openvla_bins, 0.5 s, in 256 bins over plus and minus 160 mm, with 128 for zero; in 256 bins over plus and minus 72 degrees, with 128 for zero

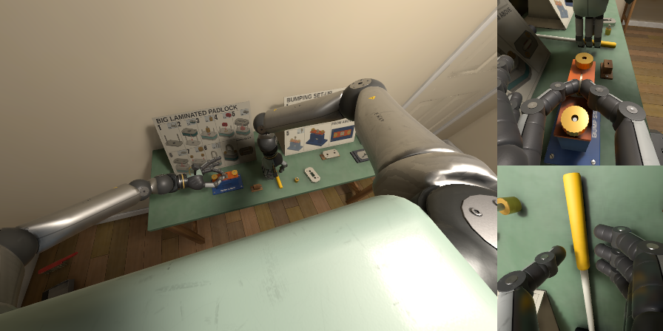R 133 32 819, 27 53 80, -95 29 12, 32, tips 0 -26 145, 23 24 147, 0 24 147, -23 26 147. L -118 43 728, 89 -12 44, 34 82 -46, 0, tips 0 7 144, 23 -78 145, 0 -6 146, -23 -78 145. Base. Head -16 58. Camera 1600, 0 -52 -85

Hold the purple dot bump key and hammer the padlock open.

130 129 129 131 115 132 54 128 130 128 128 126 128 128 126 128 128 126 127 128 128 128 128 128 128 0 128 128 128 128 128 128 128 128 128 128 128 128 128 128 128 128 128
